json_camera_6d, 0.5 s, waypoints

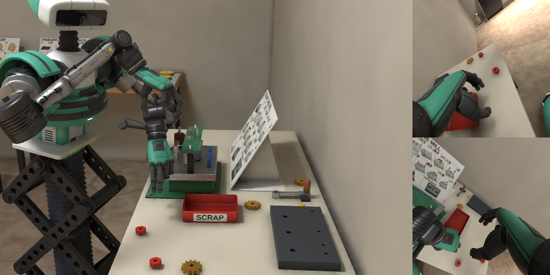R -129 -70 1287, 0 94 33, 100 2 -5, 67, tips 15 6 124, 24 88 125, 6 87 125, -10 40 66, -22 39 59. L -155 143 1396, -1 94 33, -22 -32 92, 50, tips 15 -14 125, 23 -79 125, 6 -79 125, -10 -40 66, -21 -39 60. Base. Camera 692, 0 -95 -33
{"right": {"position": [-0.129, -0.070, 1.287], "rotation": [0.050, -0.330, 0.943, 0.999, 0.018, -0.046], "gripper": 0.067, "thumb": [0.015, 0.006, 0.124], "index": [0.024, 0.088, 0.125], "middle": [0.006, 0.087, 0.125], "ring": [-0.010, 0.040, 0.066], "little": [-0.022, 0.039, 0.059]}, "left": {"position": [-0.155, 0.143, 1.396], "rotation": [-0.976, 0.065, -0.206, -0.216, -0.325, 0.921], "gripper": 0.050, "thumb": [0.015, -0.014, 0.125], "index": [0.023, -0.079, 0.125], "middle": [0.006, -0.079, 0.125], "ring": [-0.010, -0.040, 0.066], "little": [-0.021, -0.039, 0.060]}, "base": [0.000, 0.000, 0.000]}

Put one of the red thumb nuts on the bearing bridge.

{"right": {"position": [-0.129, -0.070, 1.287], "rotation": [0.050, -0.331, 0.942, 0.999, 0.018, -0.046], "gripper": 0.067, "thumb": [0.015, 0.005, 0.124], "index": [0.023, 0.088, 0.125], "middle": [0.006, 0.088, 0.125], "ring": [-0.010, 0.040, 0.065], "little": [-0.021, 0.039, 0.059]}, "left": {"position": [-0.186, 0.207, 1.318], "rotation": [-0.989, 0.043, -0.138, -0.144, -0.328, 0.933], "gripper": 0.051, "thumb": [0.015, -0.014, 0.125], "index": [0.023, -0.080, 0.125], "middle": [0.006, -0.080, 0.125], "ring": [-0.010, -0.041, 0.066], "little": [-0.021, -0.040, 0.059]}, "base": [0.000, 0.000, 0.000]}
